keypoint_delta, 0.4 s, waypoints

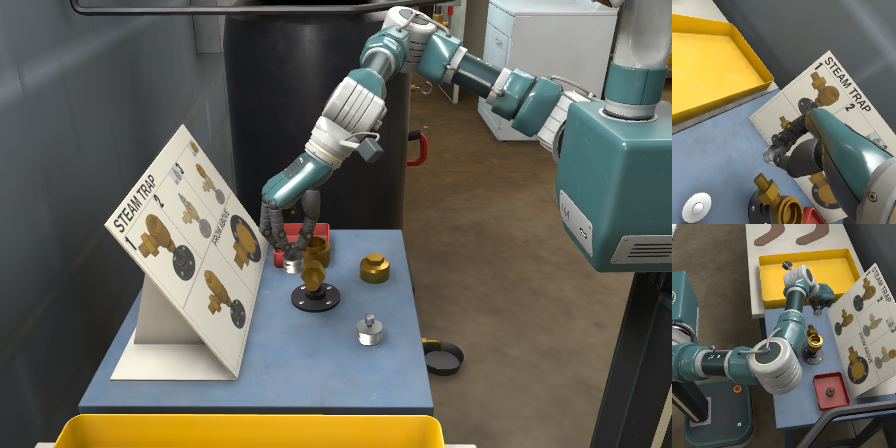R -67 444 793, 0 100 0, -93 0 -37, 7, tips 15 35 125, 24 56 126, 6 58 125, -10 42 56, -22 42 51. Base. Camera 619, 0 46 89, 100 1 0

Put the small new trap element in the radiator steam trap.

R521486590496500496507500505t502513496i498492497m500495498r500501499l501499501
